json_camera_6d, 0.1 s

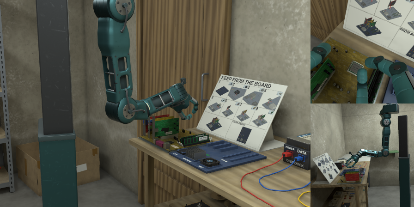R 153 39 1732, 47 47 74, 60 44 -66, 47, tips 0 -67 153, 13 7 152, -12 7 153. Base. Camera 522, 0 -98 -21
{"arm": {"position": [0.153, 0.039, 1.732], "rotation": [0.643, -0.762, 0.078, 0.604, 0.442, -0.663], "gripper": 0.047, "thumb": [0.000, -0.067, 0.153], "index": [0.013, 0.007, 0.152], "middle": [-0.012, 0.007, 0.153]}, "base": [0.000, 0.000, 0.000]}

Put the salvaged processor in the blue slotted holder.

{"arm": {"position": [0.152, 0.034, 1.744], "rotation": [0.634, -0.771, 0.060, 0.613, 0.454, -0.647], "gripper": 0.047, "thumb": [0.000, -0.068, 0.153], "index": [0.013, 0.008, 0.152], "middle": [-0.012, 0.007, 0.153]}, "base": [0.000, 0.000, 0.000]}
